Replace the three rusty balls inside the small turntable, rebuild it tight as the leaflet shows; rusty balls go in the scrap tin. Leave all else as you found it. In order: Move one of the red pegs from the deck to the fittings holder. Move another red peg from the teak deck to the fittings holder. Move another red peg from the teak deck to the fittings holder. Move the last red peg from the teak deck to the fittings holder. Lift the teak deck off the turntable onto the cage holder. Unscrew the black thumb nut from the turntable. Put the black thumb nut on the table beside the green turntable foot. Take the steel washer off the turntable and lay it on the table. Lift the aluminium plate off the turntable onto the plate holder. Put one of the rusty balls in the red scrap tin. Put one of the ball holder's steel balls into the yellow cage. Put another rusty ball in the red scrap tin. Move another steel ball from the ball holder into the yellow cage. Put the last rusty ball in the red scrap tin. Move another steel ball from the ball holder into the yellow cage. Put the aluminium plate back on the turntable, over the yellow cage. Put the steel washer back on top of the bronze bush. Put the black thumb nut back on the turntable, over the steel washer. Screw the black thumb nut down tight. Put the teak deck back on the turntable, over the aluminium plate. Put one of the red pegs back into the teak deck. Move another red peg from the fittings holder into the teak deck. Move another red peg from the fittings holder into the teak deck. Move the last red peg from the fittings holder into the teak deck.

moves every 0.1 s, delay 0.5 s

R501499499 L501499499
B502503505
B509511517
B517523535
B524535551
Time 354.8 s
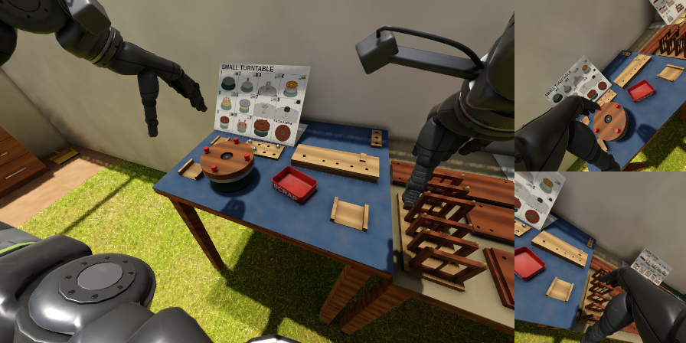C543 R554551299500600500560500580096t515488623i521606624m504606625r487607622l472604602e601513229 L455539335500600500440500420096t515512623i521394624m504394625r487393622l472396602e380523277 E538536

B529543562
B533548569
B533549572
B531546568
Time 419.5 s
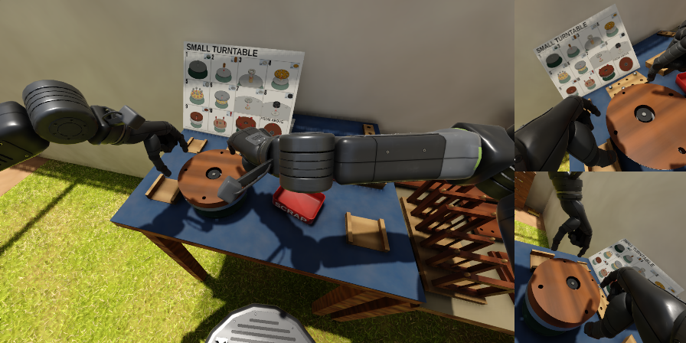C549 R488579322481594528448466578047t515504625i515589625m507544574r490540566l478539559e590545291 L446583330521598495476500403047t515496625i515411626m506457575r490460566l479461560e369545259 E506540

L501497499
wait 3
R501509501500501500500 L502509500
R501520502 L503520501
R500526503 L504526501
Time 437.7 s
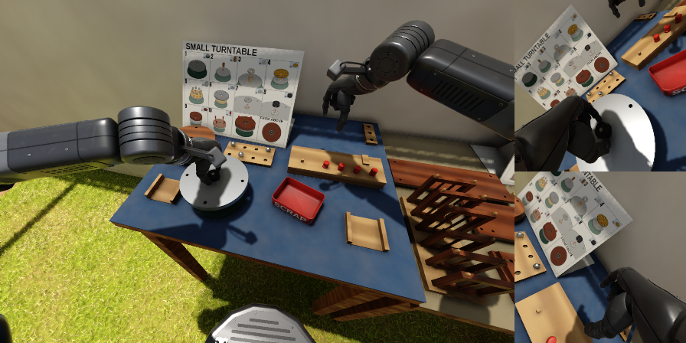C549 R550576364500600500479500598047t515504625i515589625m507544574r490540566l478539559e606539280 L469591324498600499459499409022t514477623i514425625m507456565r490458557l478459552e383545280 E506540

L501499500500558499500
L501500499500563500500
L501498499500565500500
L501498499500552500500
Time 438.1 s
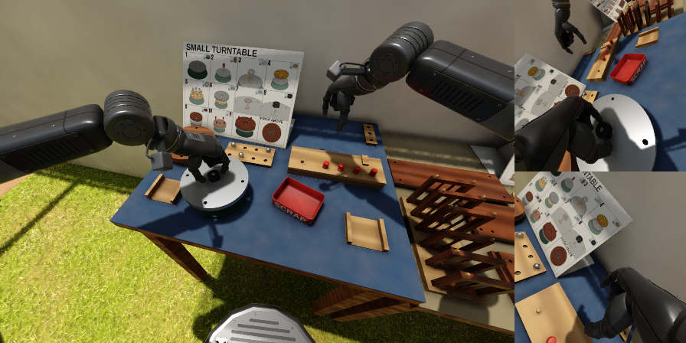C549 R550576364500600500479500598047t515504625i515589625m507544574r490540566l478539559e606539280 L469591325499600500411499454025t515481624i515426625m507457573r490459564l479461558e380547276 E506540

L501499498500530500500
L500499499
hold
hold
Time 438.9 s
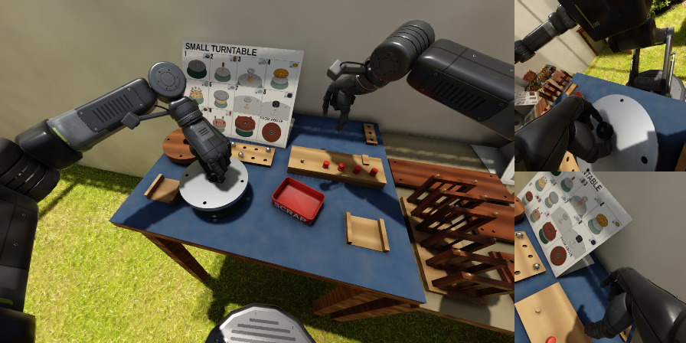C549 R550576364500600500479500598047t515504625i515589625m507544574r490540566l478539559e606539280 L469591325501600500424500566024t515480624i515426625m506457574r490459566l479461560e397555292 E506540

Lt500495500i500504500
Lt500495500i500506500
Lt500496500i500506500
Lt500501500i500502500
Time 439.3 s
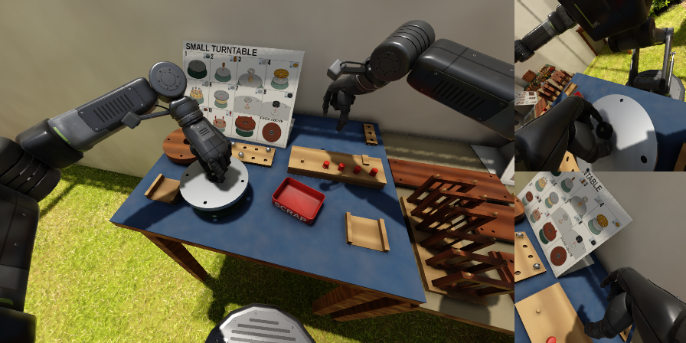C549 R550576364500600500479500598047t515504625i515589625m507544574r490540566l478539559e606539280 L469591325500600500424500565024t515480624i515426625m506457574r490459566l479461560e397554293 E506540

Lt501489497i501511497m500500499r500500499l500499499
Lt502477493i503521493m500500497r500500497l501500498
Lt503468488i505530488l501500497
Li505530488m500500497r500500497l501499497
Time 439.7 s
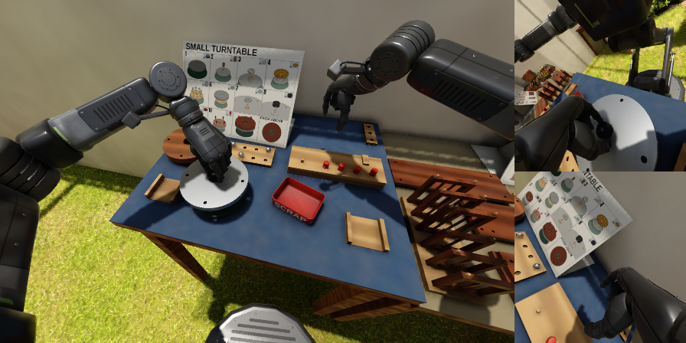C549 R550576364500600500479500598047t515504625i515589625m507544574r490540566l478539559e606539280 L469591325500600500424500565017t515475625i515430626m507457574r490459566l479461560e397554293 E506540

L500499498500493500500t504468487i506531487m500500497r500500497l501500497
L499499498500480500500t504467487i506532487m500500497r500500497l501500498e485497489
L499499498500463500500i506532486m500500497r500500497l500500498
L498499498500449500500t505466486i506533486m500500497r500500497l500500498
L498499498500442500500m500500497l500500498
L498499498500442500500m500500497r500499497l500499498e470490470
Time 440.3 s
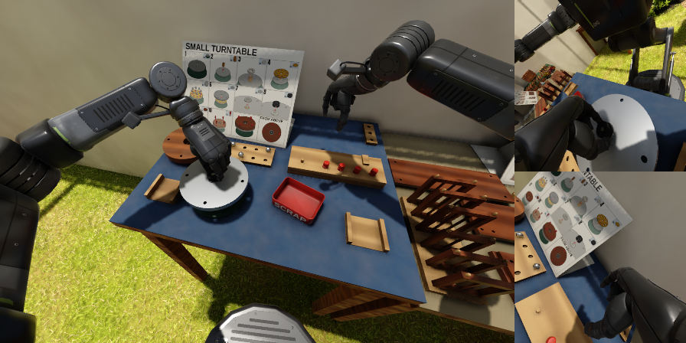C549 R550576364500600500479500598047t515504625i515589625m507544574r490540566l478539559e606539280 L469591325500600500424500565013t515472624i515433625m507456571r490460563l479461557e397554293 E506540

L499499498501445500500t508466486
L499499498501447500500m500499498
L499499498501449499500
L500499498500449499500r499499499l500499499
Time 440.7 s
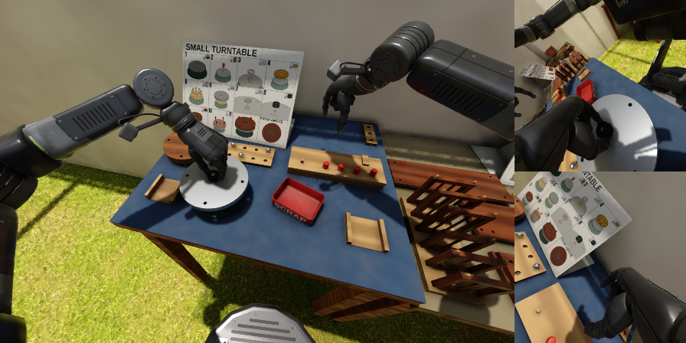C549 R550576364500600500479500598047t515504625i515589625m507544574r490540566l478539559e606539280 L469591325499600500405499530013t513472624i516433625m507456567r490460559l479460554e389554286 E506540

L500499498500448500500
L500499498500446501500
L500499498500442501500t509467486r500499499
L501499498500439500500
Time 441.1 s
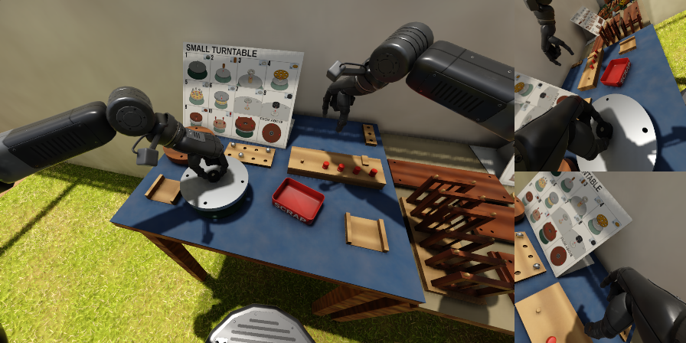C549 R550576364500600500479500598047t515504625i515589625m507544574r490540566l478539559e606539280 L468591325499600500409499459012t512472624i516433625m507456564r490459557l479460552e380550277 E506540

L501499498500437501500e547493542
L501499498501445501500e547485536
L501499499501465502500
hold
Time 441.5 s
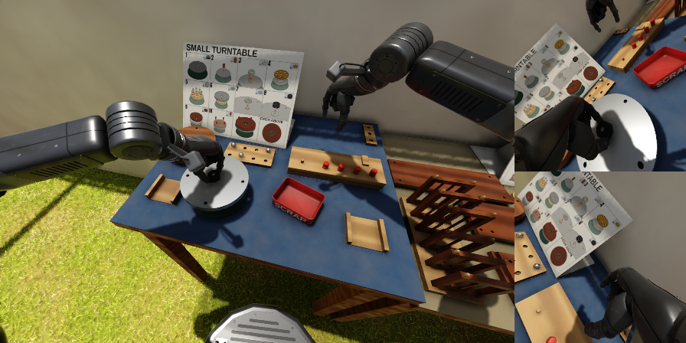C549 R550576364500600500479500598047t515504625i515589625m507544574r490540566l478539559e606539280 L468591325500600499454499411013t513472624i516433625m507455563r490458556l478459551e382549279 E506540

hold
hold
L501499500500502500500t505470489i504528489
L501499500500504500500t502487497i501512497
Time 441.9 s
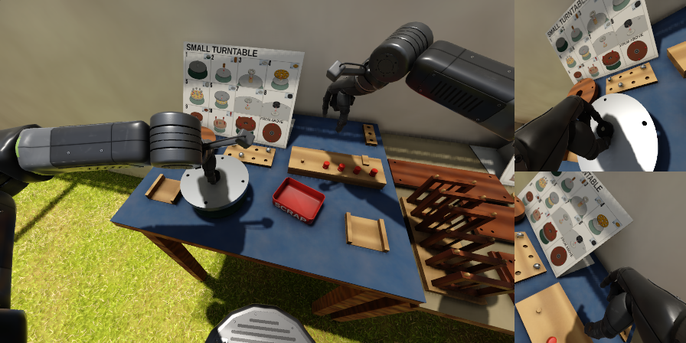C549 R550576364500600500479500598047t515504625i515589625m507544574r490540566l478539559e606539280 L468591324501600499528499404013t515472624i516433625m507455563r490457556l478459551e396546292 E506540

L501499500500512500500t500501500i499500500
L501500500500521500500i499499500
L500500500500538500500t500501500i501499500e468501476
L500500499500552500500t500501500i501498500
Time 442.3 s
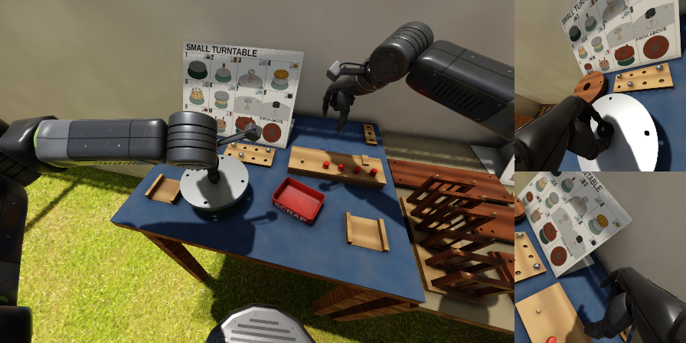C549 R550576364500600500479500598047t515504625i515589625m507544574r490540566l478539559e606539280 L468591324500600500540500408013t516472624i516433625m507455563r490457556l478459551e400545295 E506540

L499498499500558500500t500504500i501496500m500500501r500500501
L499498499500558499500t499507500i499494500m500501505r500503503l500501501e465503465
L500498500501555499500t499505500m500500506r500502506l500502505
L500498501501552498500t500502500i499499500m500500506r500501504l500501504
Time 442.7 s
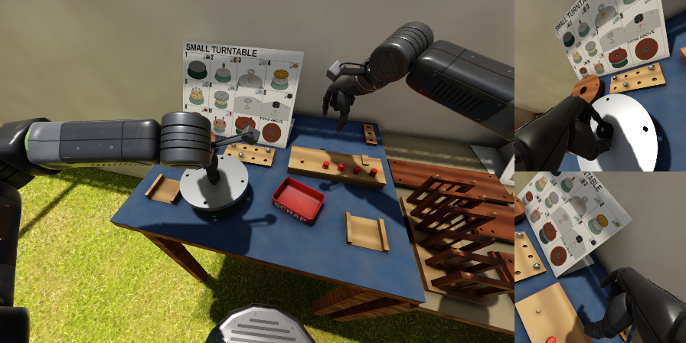C549 R550576364500600500479500598047t515504625i515589625m507544574r490540566l478539559e606539280 L468591325500600500527500404017t515475625i515431626m507455563r490457556l478459551e396545292 E506540

L501498500500550499500m499500506r500500506l501501506
L500499500500549499500r500499504e502504502
L501499500500550499500i500501500m500500503l501501504
L501499500500553499500r500500502l500500502e518519520
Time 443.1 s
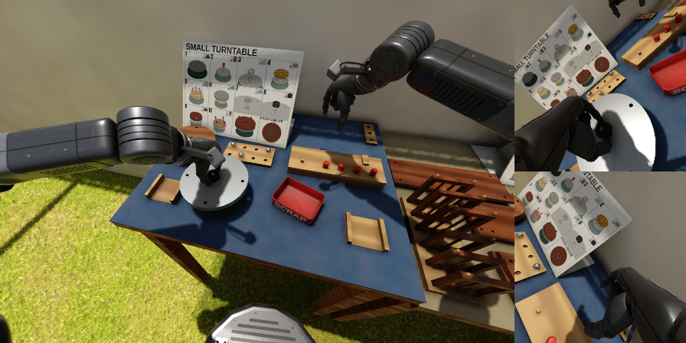C549 R550576364500600500479500598047t515504625i515589625m507544574r490540566l478539559e606539280 L469591324499600499459498409022t515479625i516427626m507456565r490458557l478459551e383546280 E506540

L502499500500558500500m500500501
L502499499500562500500
L502499499500564500500
L501499499500553500500
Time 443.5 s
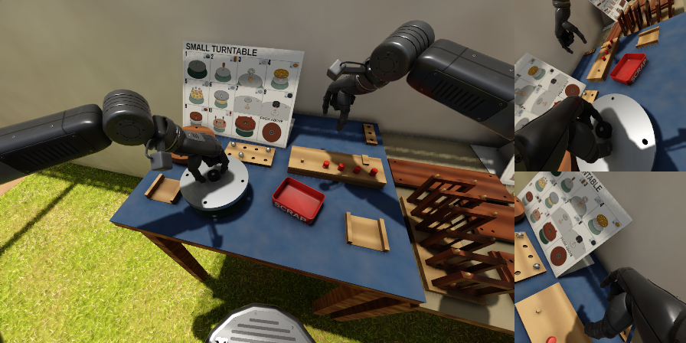C549 R550576364500600500479500598047t515504625i515589625m507544574r490540566l478539559e606539280 L469591325499600500412499453025t515481625i515426626m506456572r490460564l479461558e380547276 E506540

L501498499500531500500
hold
hold
hold
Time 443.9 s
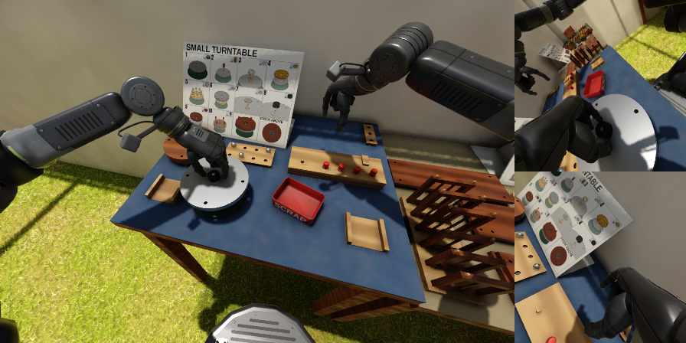C549 R550576364500600500479500598047t515504625i515589625m507544574r490540566l478539559e606539280 L469591325500600500403500523025t515481625i515426626m506456574r490460566l478461560e388554285 E506540

hold
hold
L500500499
L499500499
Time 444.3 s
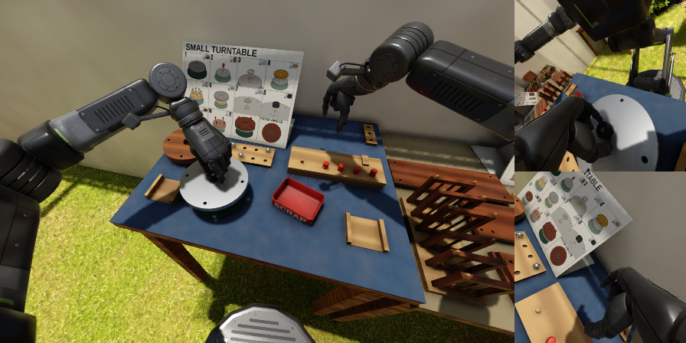C549 R550576364500600500479500598047t515504625i515589625m507544574r490540566l478539559e606539280 L469591325501600500425500566025t515481625i515426626m506456574r490460566l478461560e397555293 E506540

hold
hold
hold
Lt500497500i500504500
